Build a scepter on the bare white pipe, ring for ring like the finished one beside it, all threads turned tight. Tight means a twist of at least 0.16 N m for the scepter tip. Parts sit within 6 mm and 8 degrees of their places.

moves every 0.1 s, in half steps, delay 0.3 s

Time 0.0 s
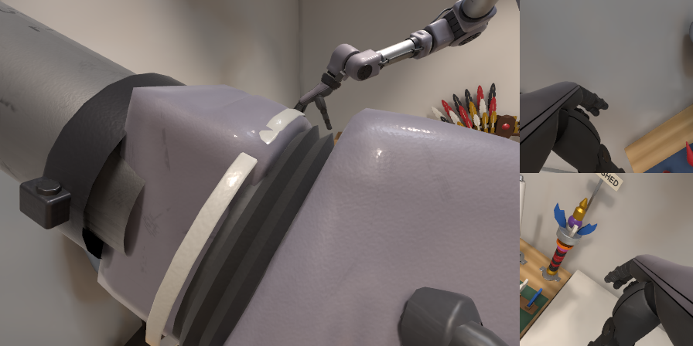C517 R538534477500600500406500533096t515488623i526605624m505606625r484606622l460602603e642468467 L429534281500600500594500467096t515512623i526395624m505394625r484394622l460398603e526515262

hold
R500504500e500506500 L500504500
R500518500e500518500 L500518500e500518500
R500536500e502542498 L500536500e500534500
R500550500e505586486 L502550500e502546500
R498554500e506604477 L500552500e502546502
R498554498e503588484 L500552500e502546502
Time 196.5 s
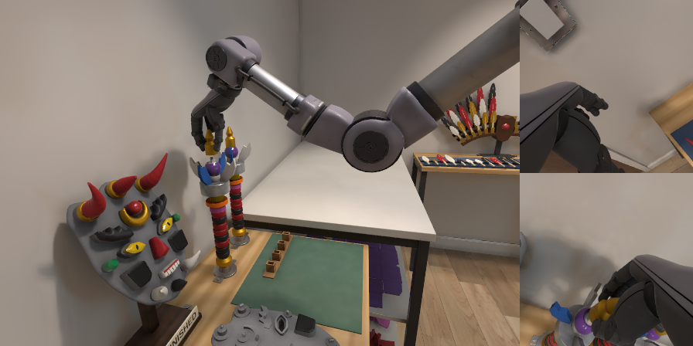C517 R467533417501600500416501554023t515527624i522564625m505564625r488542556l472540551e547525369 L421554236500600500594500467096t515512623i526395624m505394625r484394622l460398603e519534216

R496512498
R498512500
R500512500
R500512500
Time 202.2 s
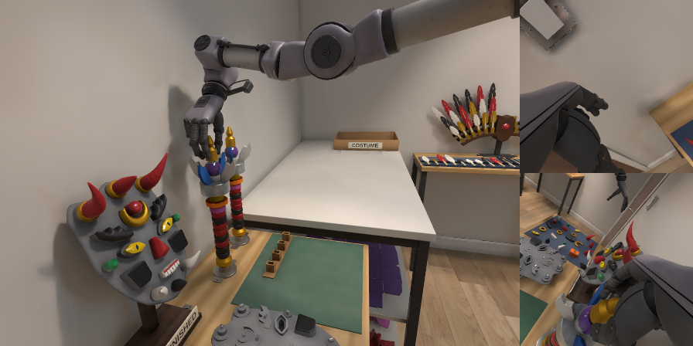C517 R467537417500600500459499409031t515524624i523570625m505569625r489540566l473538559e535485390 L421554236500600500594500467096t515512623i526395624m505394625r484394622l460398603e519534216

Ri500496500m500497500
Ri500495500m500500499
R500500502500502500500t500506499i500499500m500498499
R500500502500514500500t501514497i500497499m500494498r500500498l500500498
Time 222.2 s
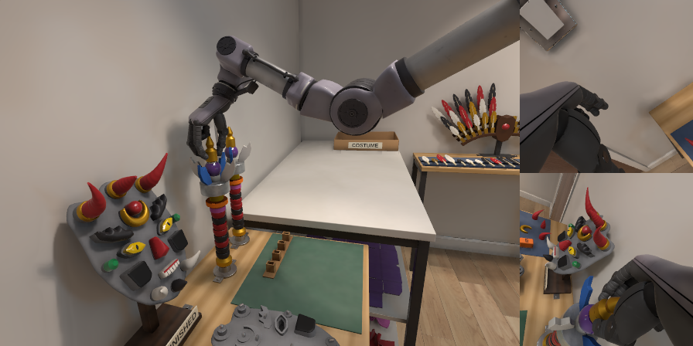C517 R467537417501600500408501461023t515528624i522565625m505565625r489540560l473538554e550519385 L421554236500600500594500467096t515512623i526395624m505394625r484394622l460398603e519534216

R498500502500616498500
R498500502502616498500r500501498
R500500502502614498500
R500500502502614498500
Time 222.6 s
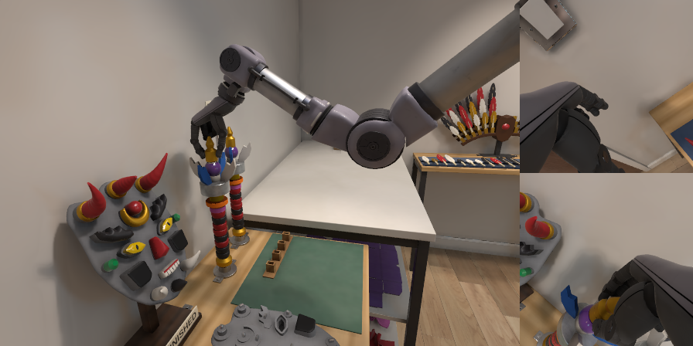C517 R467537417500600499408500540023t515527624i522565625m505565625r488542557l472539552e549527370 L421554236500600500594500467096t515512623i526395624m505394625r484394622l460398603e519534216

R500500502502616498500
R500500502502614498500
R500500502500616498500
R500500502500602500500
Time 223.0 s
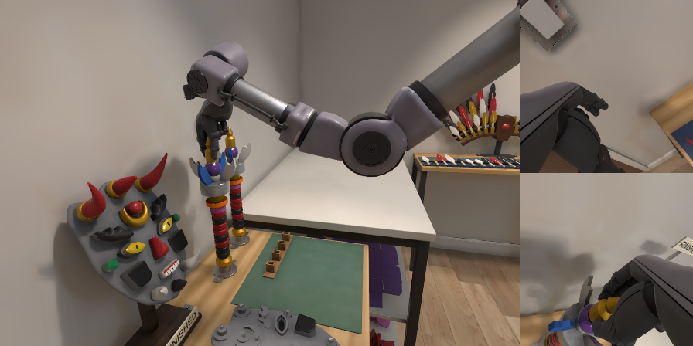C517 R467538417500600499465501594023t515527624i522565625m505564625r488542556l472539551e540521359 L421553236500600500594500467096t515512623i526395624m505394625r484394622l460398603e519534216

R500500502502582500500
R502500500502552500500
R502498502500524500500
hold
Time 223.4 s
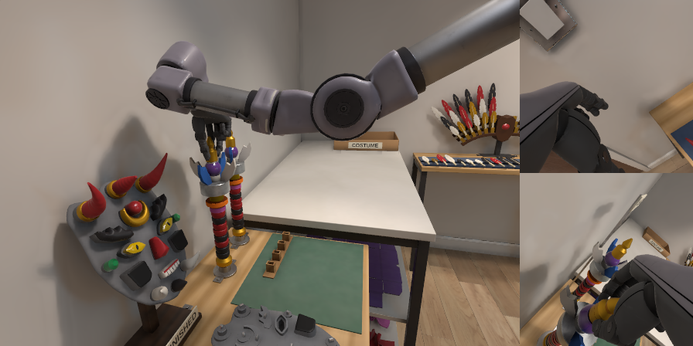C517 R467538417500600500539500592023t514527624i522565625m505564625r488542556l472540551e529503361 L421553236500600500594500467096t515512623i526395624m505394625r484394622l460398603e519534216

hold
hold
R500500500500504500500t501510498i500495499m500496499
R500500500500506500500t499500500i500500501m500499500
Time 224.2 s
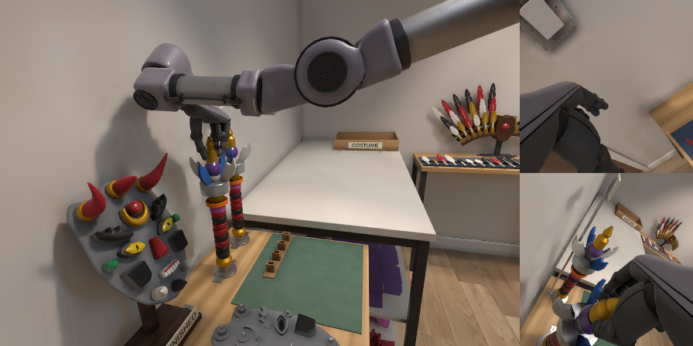C517 R467537417500600500556500583025t514525624i522566626m505565626r488542556l472540551e527497362 L421553236500600500594500467096t515512623i526395624m505394625r484394622l460398603e519534216

R500500500500478500500t500496500i501506500m500506500r500500501
R500500500500454500500t500495500m500506500r500498505l500499504
R500502500500424500500t500496501r500499505l501498505
R500502498500402500500t500500501r500499505l501498505
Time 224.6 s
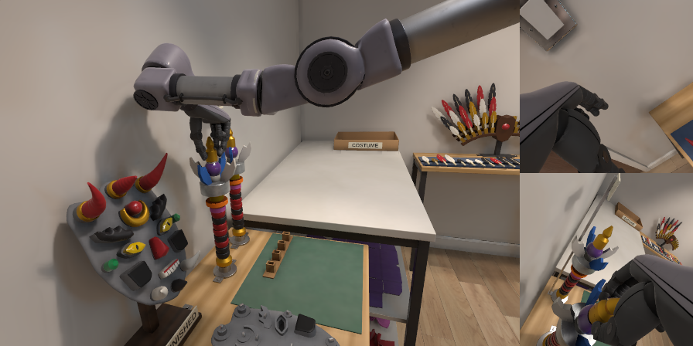C517 R467537417500600500551500586029t515524624i522568625m505568625r488542556l472539551e528499362 L421553236500600500594500467096t515512623i526395624m505394625r484394622l460398603e519534216

R502500500500390500500r500499506l500499504
R502500500500386500500l500500503
R500498502502388500500
R500498500502388500500
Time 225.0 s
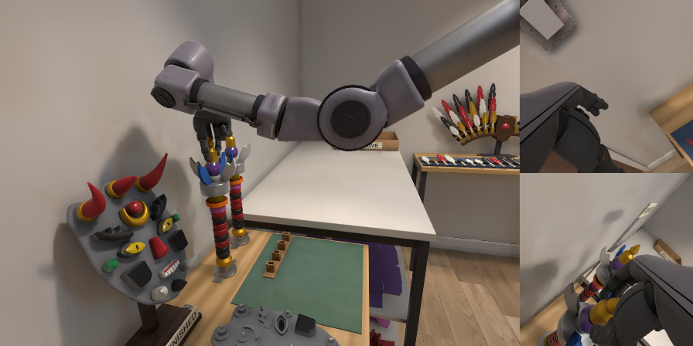C517 R467538417500600499501501600037t515521625i523572625m505572625r489541561l473537557e534513359 L421553236500600500594500467096t515512623i526395624m505394625r484394622l460398603e519534216

R500498500500390500500r500500501
R500498500498386500500
R502500500498388500500
R500498500498386500500
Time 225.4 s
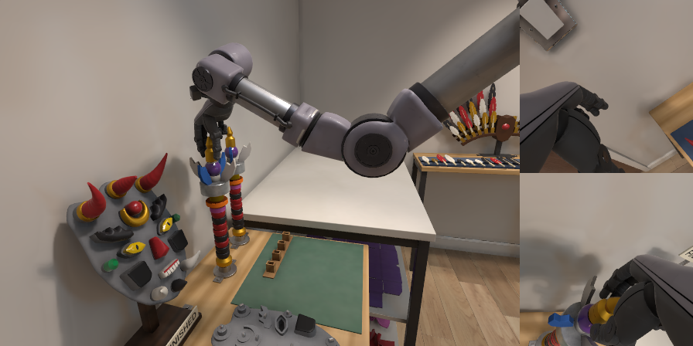C517 R467538417501600500429500571036t515522625i523572625m505572625r489540565l473537559e545525363 L421553236500600500594500467096t515512623i526395624m505394625r484394622l460398603e519534216

R500498500498388500500
R500498502498386500500
R500498502496386500500
R500498502496390500500
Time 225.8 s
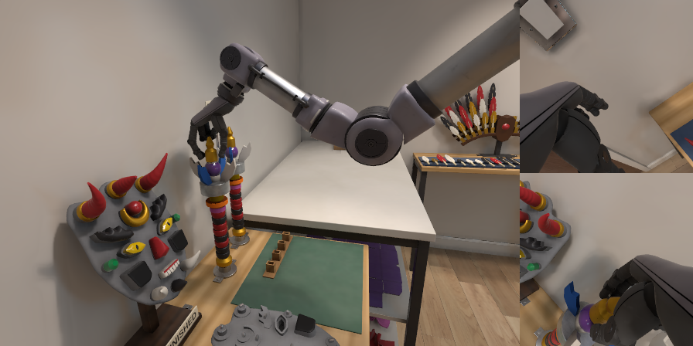C517 R467538417501600501400501490036t515522625i523572625m505572625r489540566l473538559e551522381 L421554236500600500594500467096t515512623i526395624m505394625r484394622l460398603e519534216

R500496502498412500500
R502498500498434500500
R502498498500464500500
R500498500500488500500
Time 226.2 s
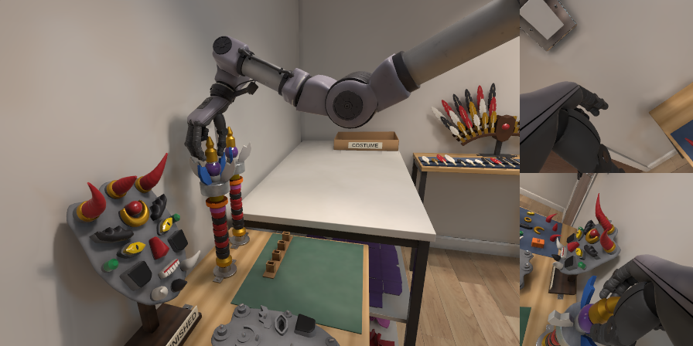C517 R467538417500600500433500425036t515522625i523572625m505572625r489540566l473538559e543504389 L421553236500600500594500467096t515512623i526395624m505394625r484394622l460398603e519534216

R500502500500498500500
R500500500
Rt500503500i500498500m500498500
R500500500500498500500t500507500i500495500m500495500
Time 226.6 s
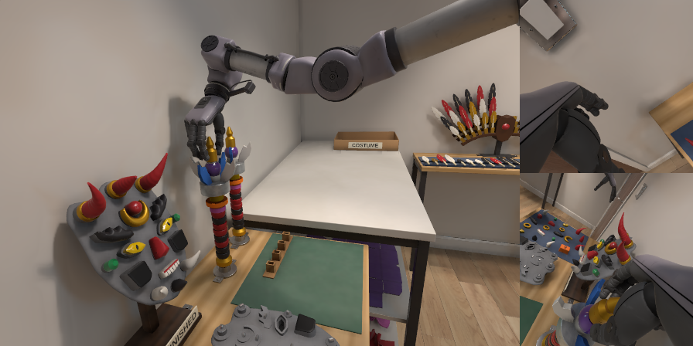C517 R467537417500600500447500416036t515522625i523572625m505572625r489540566l473538559e539496390 L421554236500600500594500467096t515512623i526395624m505394625r484394622l460398603e519534216

R500500500500496500500
R500498500500496500500t500506500i500495500m500495500
R500500500t500501499i500495500m500495500
Ri500499500m500498500
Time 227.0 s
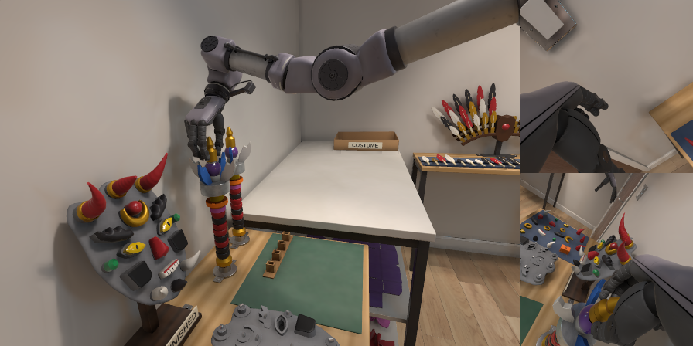C517 R467537417500600500448500415027t515526625i522568625m505568625r489540566l473538559e539495390 L421554236500600500594500467096t515512623i526395624m505394625r484394622l460398603e519534216

Rt501510498i500497499m500497499r500500499
Rt502519495i500494498m500495497r500500497l500500498
R500500500500504500500t502524493i499490497m500492496
R498500500500522500500t502522493r500500497l500500497
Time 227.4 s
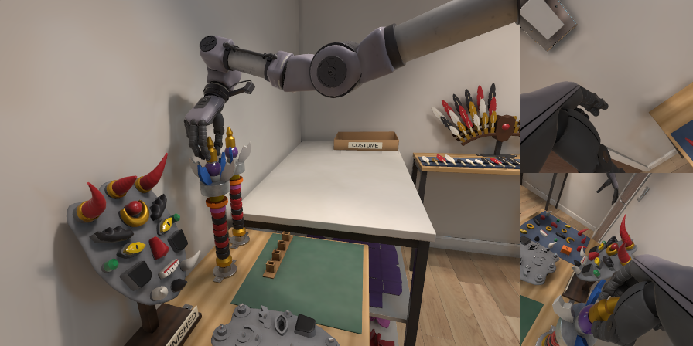C517 R467537417500600500449500414025t515526625i522567626m505566626r489540566l473538559e538495390 L421554236500600500594500467096t515512623i526395624m505394625r484394622l460398603e519534216

R498500500500544500500m500491497r500500497
R498500500500574500500i499490497l500500498
R498500500500596500500r500500497l500500498
R498500498500606500500
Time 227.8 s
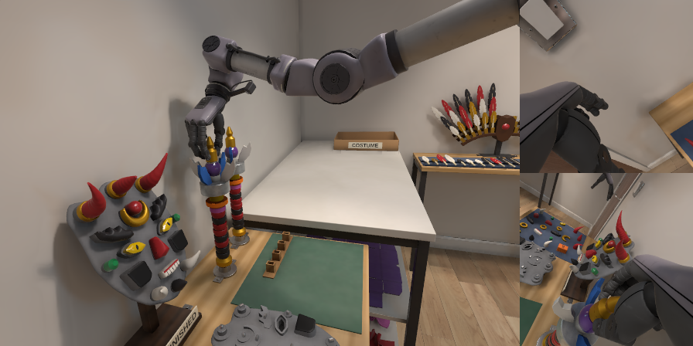C517 R467538417500600500436500423023t514529624i522566625m505566625r489540562l473538556e542502389 L422554236500600500594500467096t515512623i526395624m505394625r484394622l460398603e519534216

R498500500500610500500r500501497l500501498
R498500500500612502500
R498500500502614502500
R498498502502612500500r500501498l500501498
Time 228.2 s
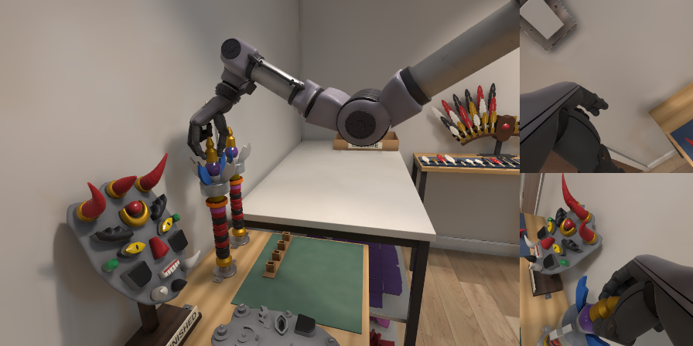C517 R467538417501600499402501482023t514528624i522566625m505565625r489540559l473538554e551521383 L422554236500600500594500467096t515512623i526395624m505394625r484394622l460398603e519534216

R498498502502612498500
R498500502502616498500
R498498502502614498500r500501499l500501499
R498498502502612498500
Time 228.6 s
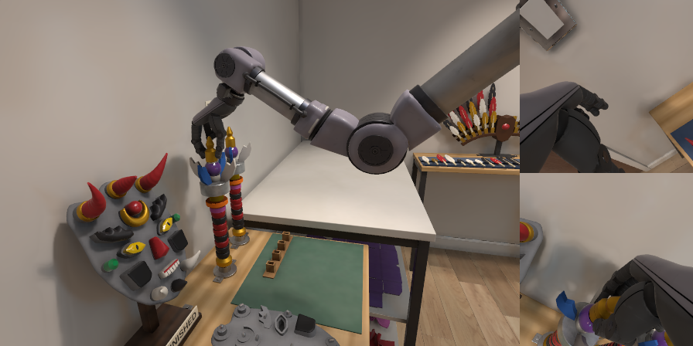C517 R467538417500600499418501558022t514528624i522566625m505565625r488542556l472539552e549527368 L421554236500600500594500467096t515512623i526395624m505394625r484394622l460398603e519534216

R498498504502614498500
R498498504502614498500
R500498504502608498500
R500498504502592498500
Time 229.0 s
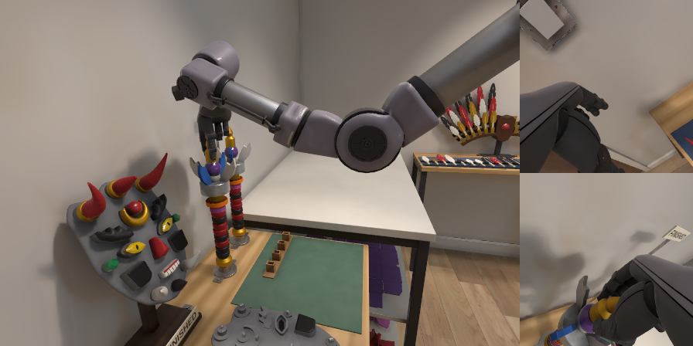C517 R467538417500600499485501599023t514528624i522566625m505565625r488543555l472540551e539519359 L421554236500600500594500467096t515512623i526395624m505394625r484394622l460398603e519534216

R500498504502570498500
R502498504500540498500
Rt505521494
hold
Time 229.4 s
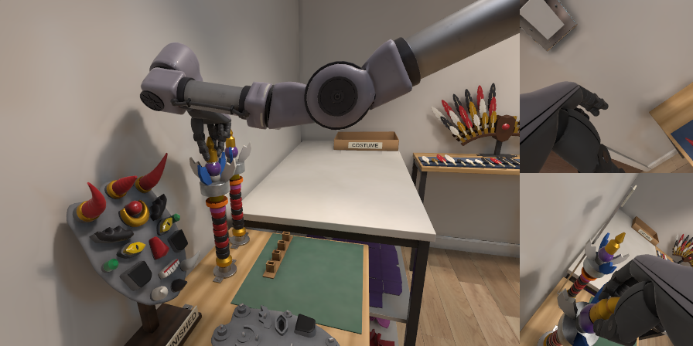C517 R467538417500600500544500590022t513528624i522566625m505565625r488543555l472540551e530505360 L421553236500600500594500467096t515512623i526395624m505394625r484394622l460398603e519534216

R502498502500500500500
hold
hold
R500498502500502498500t503518495i499493498m500494498
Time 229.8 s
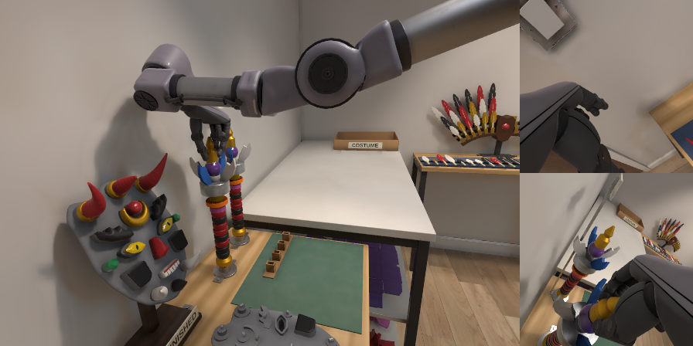C517 R467538417500600500554500584023t514528625i522566625m505565625r488543555l472540551e527498362 L421553236500600500594500467096t515512623i526395624m505394625r484394622l460398603e519534216

R500498502500504498500t501507498i500497499m500498499
Rt500499500i500501500m500501500
hold
R500498502500500500500i500501500m500501500
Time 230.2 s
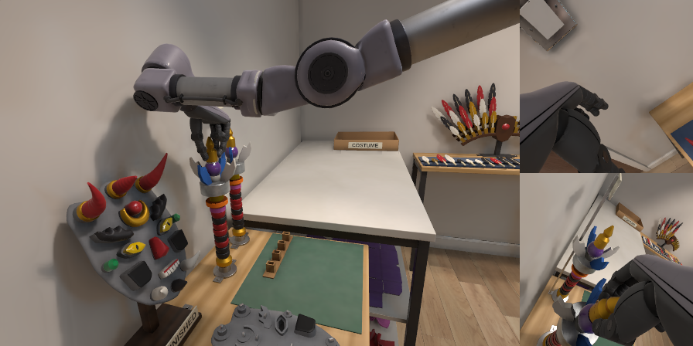C517 R467538417500600500555500584023t515528625i522566625m505565625r488543555l472540551e527497362 L421553236500600500594500467096t515512623i526395624m505394625r484394622l460398603e519534216

R500500502500498500500t501500500i500501500m500501500
R500500502500480500500t500499500i500503500m500503500
R500500500500458500500t501495499i500505500m500505500r500499503l500499502
R502502498500432500500t501495499r500499505l500499504
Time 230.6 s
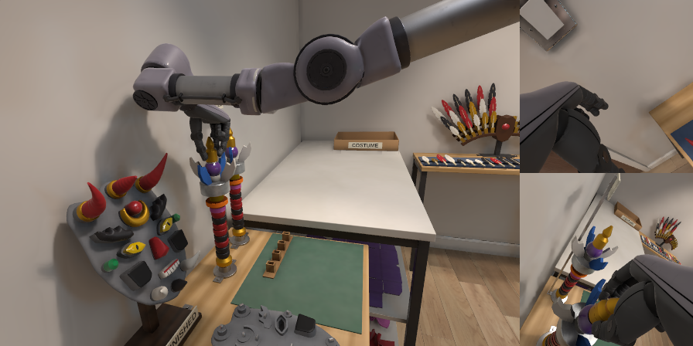C517 R467537417500600500555500583027t514525625i522567625m505567625r488543555l472540551e527496362 L421553236500600500594500467096t515512623i526395624m505394625r484394622l460398603e519534216

R500502498500414500500t501497499i500502500r500499505l500499504
R502502500500404500500t500499500r500499506l500499505
R500500500500400500500t500501500r500499505l500499504
R500498500500400500500r500499504l500499504
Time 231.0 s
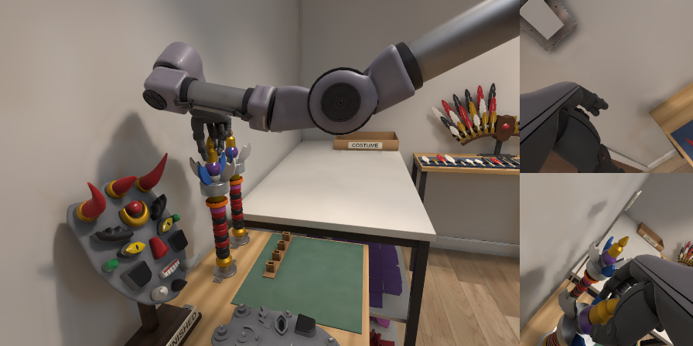C517 R467538417500600500524500597036t515520624i523572625m505571625r488541559l473539554e531507360 L421553236500600500594500467096t515512623i526395624m505394625r484394622l460398603e519534216

R500498500500400500500
R502498500500400500500r500500501
R502500500500402500500r500500501
R500498500500420502500
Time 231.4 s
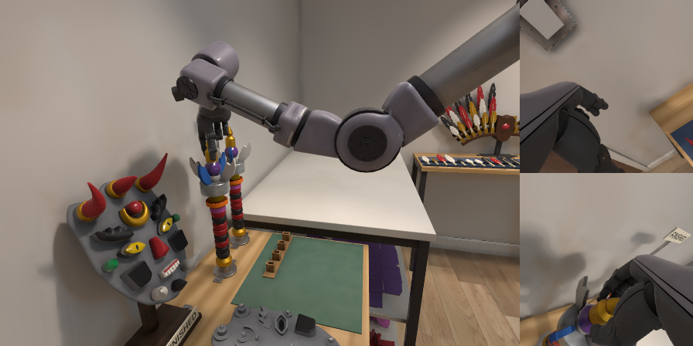C517 R467538417500600500456500590036t515521624i523572625m505572625r489540565l473538559e541522360 L421553236500600500594500467096t515512623i526395624m505394625r484394622l460398603e519534216

R500500500500442502500
R500500500498468500500
R500500500
hold
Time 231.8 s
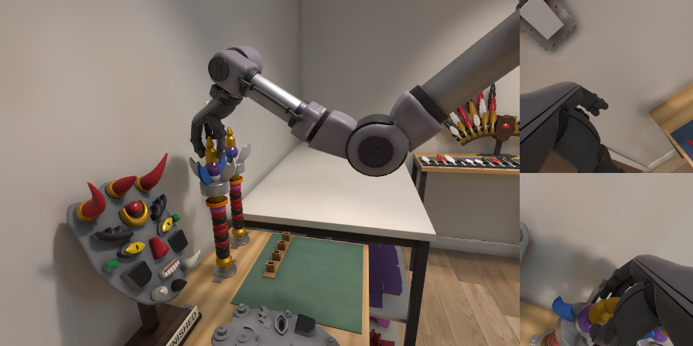C517 R467537417500600501410499544036t515521624i523572625m505572625r489540566l473538559e550527370 L421554236500600500594500467096t515512623i526395624m505394625r484394622l460398603e519534216

hold
R500500500500498500500t500501500m500499500
R500500500500494500500t500504500i500496500m500495500
hold
Rt500504500m500495500
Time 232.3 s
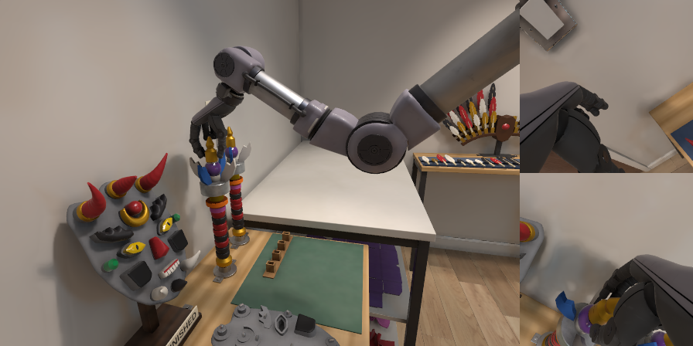C517 R467537417500600500408500539036t515521624i523572625m505572625r489540566l473538559e550527372 L421554236500600500594500467096t515512623i526395624m505394625r484394622l460398603e519534216

Rt500503500i500496500m500495500
Rt500503500m500495500
Rt500499500i500496500m500500499
R500500500500504500500t500503500i500499500m500498499
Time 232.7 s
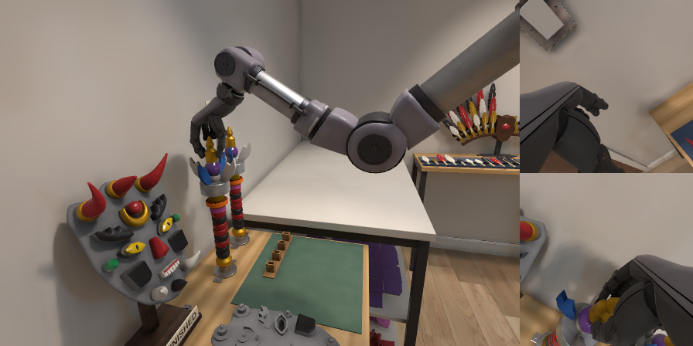C517 R467537417500600500407500536028t515525624i522568625m505566625r489540566l473538559e550527372 L421554236500600500594500467096t515512623i526395624m505394625r484394622l460398603e519534216

R500500500500520500500t501511498i500497499m500495498r500500498l500500498
R500502500500540500500t501518495i500494498m500491497r500500497
R500502500500566500500t501514497m500493498l500500497
R500500502500588500500t501515496i499493498m500492497r500500497
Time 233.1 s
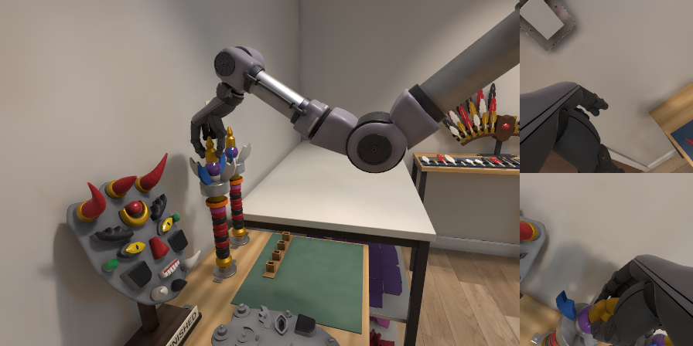C517 R467537417500600500408500539026t515525624i522566625m505565625r489540566l473538559e550527371 L421554236500600500594500467096t515512623i526395624m505394625r484394622l460398603e519534216

R500500502500598498500t502516495i499492498m500491497r500500497l500500498
R500500500502598498500t502519495m500490497l500500498
R498500500502600500500t502520494i499491497r500500497l500500498
R500500502502600500500m500490496l500501498
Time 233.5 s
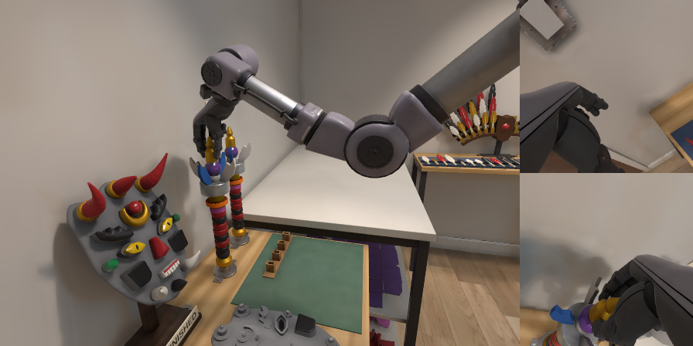C517 R467538417500600499437500578023t515527624i522565625m505564625r489540562l473538556e544525362 L421553236500600500594500467096t515512623i526395624m505394625r484394622l460398603e519534216

R500500502500602500500t504513497i500495499m500492497r500501497l500501498
R502500502500596500500t507515496i500494499m500491496l500501498
R500500502500580500500t509518495m500490496r500501498l500501498
R498498500500560500500t510520495i499491498r500501499
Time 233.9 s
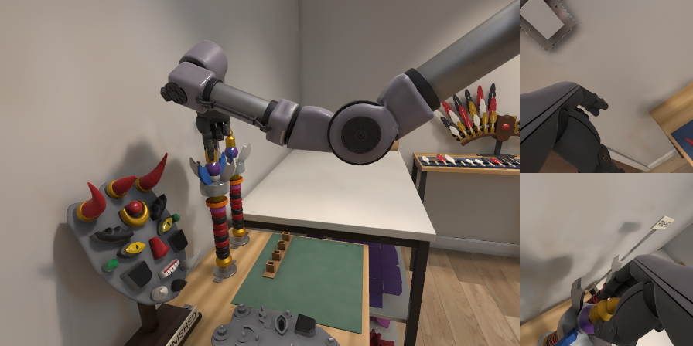C517 R467538417500600500494500600023t512527624i522564624m505565626r489540559l473538554e537517359 L421553236500600500594500467096t515512623i526395624m505394625r484394622l460398603e519534216

R496498502500534500500r500501499l500501499
Rt512520494i499491497r500501499
R496500502t513519494r500501499
hold
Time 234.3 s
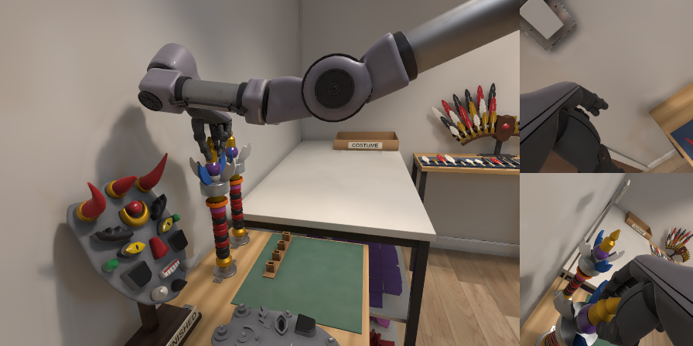C517 R467538417500600500549500587022t509528624i522565625m505563625r488542557l472539552e528501361 L422554236500600500594500467096t515512623i526395624m505394625r484394622l460398603e519534216

hold
R496498502500504502500t510515496i499493498m500494498
R496498502500506502500t503505499i500497499m500498499
Rt499500500i500501500m500501500
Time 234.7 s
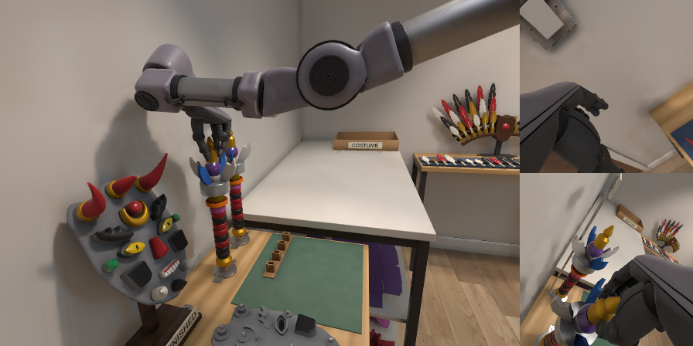C517 R467538417501600500554500584021t510528623i522565625m505562625r488543556l472540551e527498362 L422554236500600500594500467096t515512623i526395624m505394625r484394622l460398603e519534216

Rt500499500
R496500502i500501500m500501500
R496500502500496500500t501500500i500501500
R496500502500482500500t501498500i500503500m500503500
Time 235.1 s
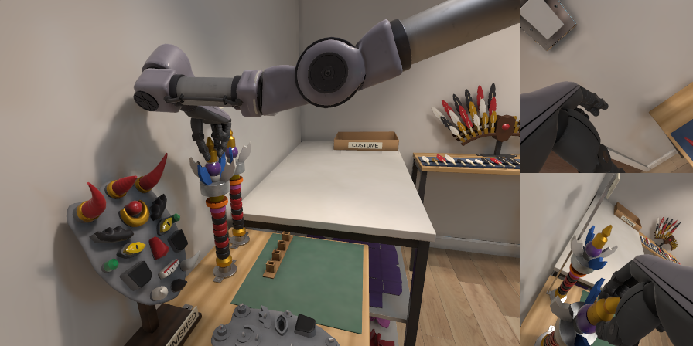C517 R467538417500600500556500583024t509526624i522566625m505564625r488543556l472540551e527497362 L421554236500600500594500467096t515512623i526395624m505394625r484394622l460398603e519534216

R498500500500462500500t503495500i500505500m500508500r500499503l500499502
R500502498498436500500t505495500m500508499r500499505l500499504
R502502498498418500500t504497500m500505500r500499505l500499504
R502502500500408502500t503500500m500501500r500499506l500499505
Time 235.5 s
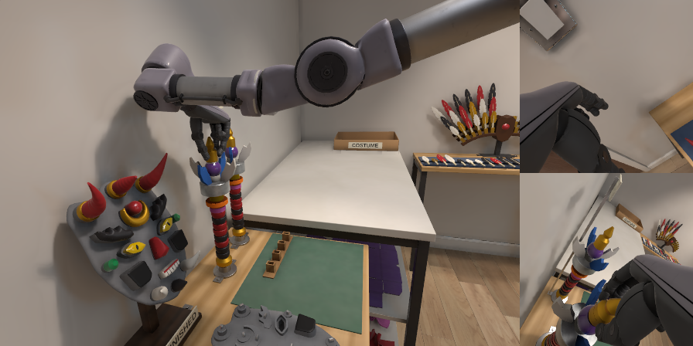C517 R467537418500600500549500587029t509524624i522568625m505566625r488543556l472540551e529502361 L421553236500600500594500467096t515512623i526395624m505394625r484394622l460398603e519534216

R502500500502404502500r500499505l500499504
R500500500502404500500r500499504l500499503
R500498500500408500500
R500498500500426500500l500500501
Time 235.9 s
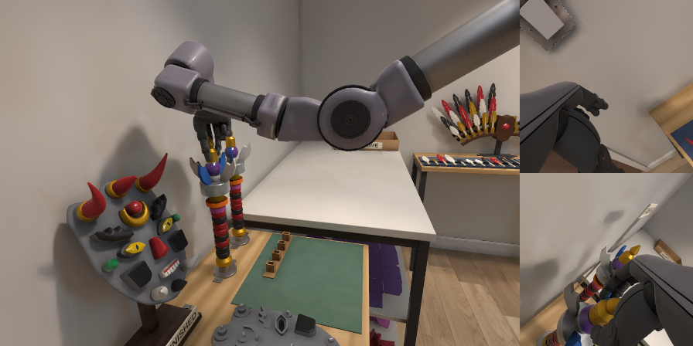C517 R467538417500600500494500600037t514521624i523572625m505573625r489541563l473538557e539519359 L421553236500600500594500467096t515512623i526395624m505394625r484394622l460398603e519534216

R500500500500444500500r500500501l500500501
R500500500500468500500
hold
R500500500
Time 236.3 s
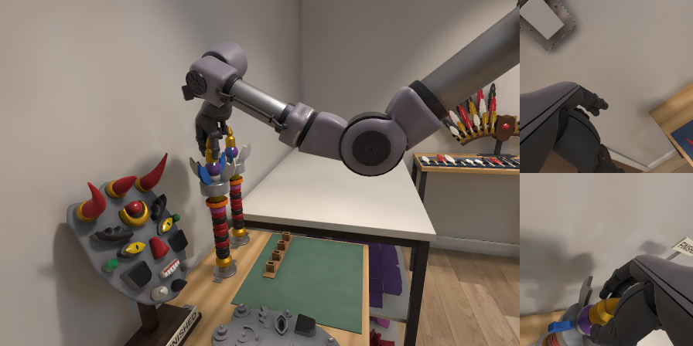C517 R467538417500600500439500579036t515521624i523572625m505572625r489540565l473538559e545526363 L421554236500600500594500467096t515512623i526395624m505394625r484394622l460398603e519534216

hold
hold
hold
R500500500500498500500t500502500i500497500m500497500
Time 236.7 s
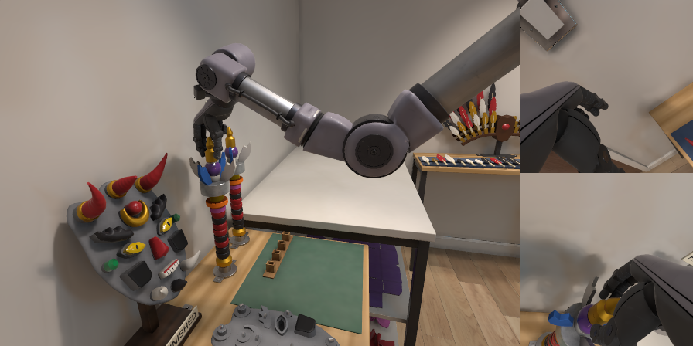C517 R467538417500600500432500574036t515521624i523572625m505572625r489540566l473538560e546526364 L421554236500600500594500467096t515512623i526395624m505394625r484394622l460398603e519534216

R500500500500494500500t500503500i500496500m500496500
Ri500496500m500496500
Rt500503500i500496500m500496500
Ri500496500m500496500
Rt500503500i500496500m500496500
Rt500498500i500501500m500496500
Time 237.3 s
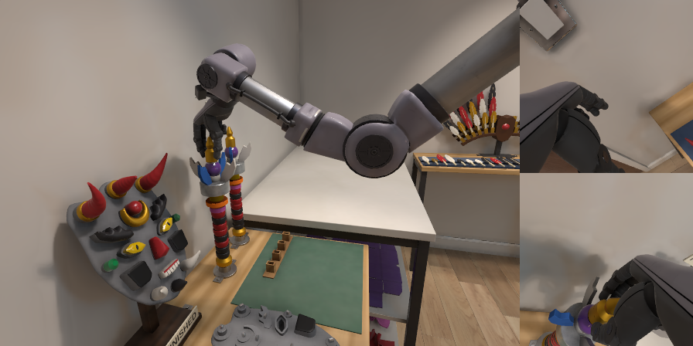C517 R467538417500600500430500572030t515523624i522568625m505569625r489540566l473538560e546526364 L421554236500600500594500467096t515512623i526395624m505394625r484394622l460398603e519534216

R500500500500502500500i500501500m500495500
R500500500500512500500t501506499i500496499m500498499
R500500498500526500500t501517497i499491498m500494497r500500497l500500498
R500502498500542500500i499491498m500494497
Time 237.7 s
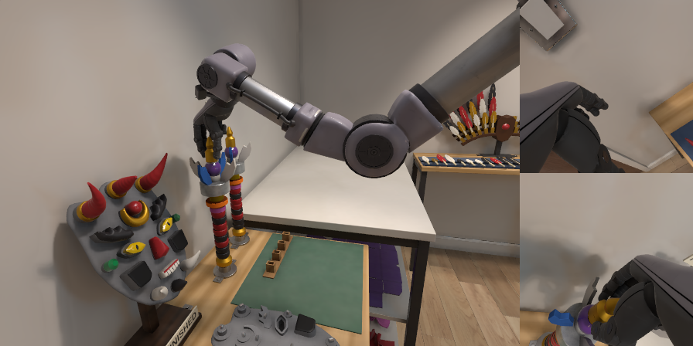C517 R467537417500600500430500572027t515523624i522566625m505565625r489540566l473538560e546526364 L421553236500600500594500467096t515512623i526395624m505394625r484394622l460398603e519534216

R500500500500554500500t502517496i499491498m500492497r500500497l500500497
R500500500500560500500t504519495i499490497m500490496r500500497
R500500500500560500500t507522493i499489496m500489495l500500498
R500500500500550500500t509524492i499488495m500488494r500500497l500500498
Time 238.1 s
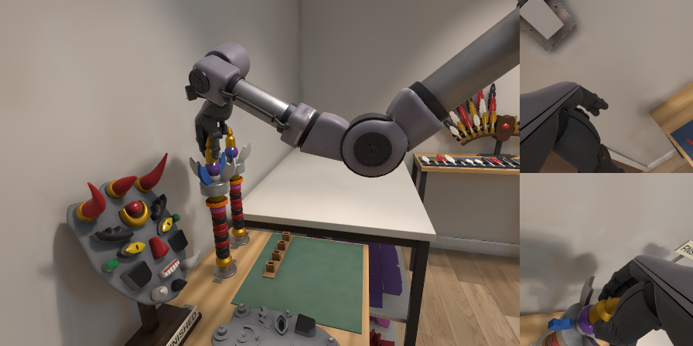C517 R467537417500600500452500588023t512526624i522564625m505564625r489540563l473538557e543524361 L421553236500600500594500467096t515512623i526395624m505394625r484394622l460398603e519534216

R500500500500538500500t511526492i499487496m500487495r500500497l500500498
R500500500500522500500t512525492i499487496m500488495l500500498
Rr500501497l500501498
Rt513525492l500501498
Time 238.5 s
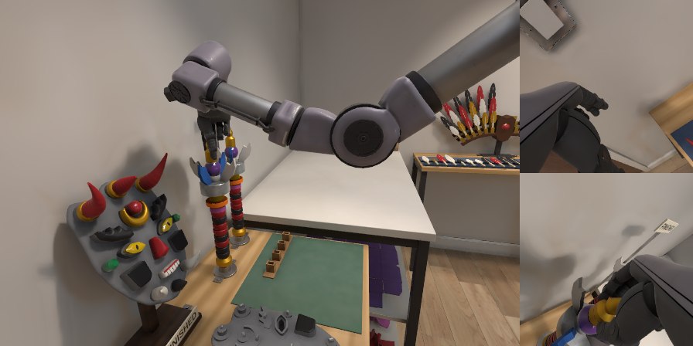C517 R467538417500600500482500598021t509527623i522564625m505563624r489541560l473538555e539520359 L421554236500600500594500467096t515512623i526395624m505394625r484394622l460398603e519534216

hold
R500500500500504500500t514526491r500501499l500501498
R500500500500514500500
R500500500500526500500
R500500500500532500500t515526491r500501499l500501499
